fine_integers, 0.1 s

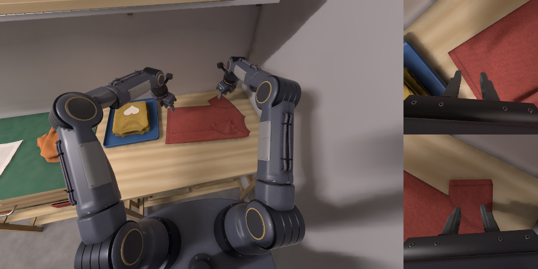R 711 -231 874, 28 11 -95, 54 -84 6, 37. L 652 73 874, 21 -13 -97, -63 -77 -4, 34. Base. Head -9 54. Camera 46 -11 1452, 57 -9 -82, -15 -99 0
71132,-23117,87404,-29498,-8718,-4782,3688,65224,7281,87437,28897,-10358,3776,3449,0,0,0,-1489,9503

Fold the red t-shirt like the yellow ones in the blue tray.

72552,-23106,87492,-29867,-6825,-5456,3528,66575,7014,87500,29500,-8470,4247,3449,8,-16,0,-1517,9475
